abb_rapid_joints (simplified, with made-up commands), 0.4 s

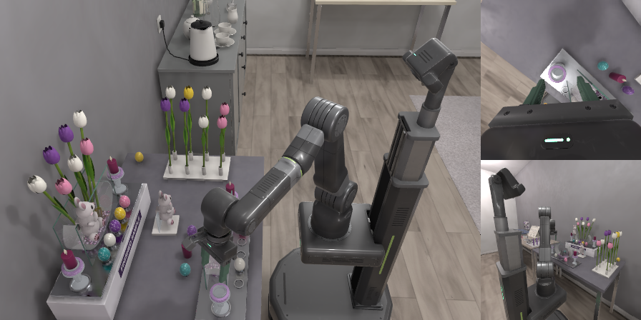R joints -53 30 68 -1 73 7, 450 402 202, 11 11 -99, 72 -70 0, 64. Torso joints 301. Base. Camera 329 1035 1123, 5 -77 -64, -100 -6 -1
MoveAbsJ [-53.0,29.6,68.2,-1.3,73.0,7.4], v10, fine, tool0;
g_MoveTo 63.9;
Set_torso [300.7];
Set_base [0.0,0.0,0.0];

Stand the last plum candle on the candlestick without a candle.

MoveAbsJ [-42.8,30.3,59.8,0.3,84.2,-8.8], v300, fine, tool0;
g_MoveTo 57.9;
Set_base [0.0,-0.2,0.0];
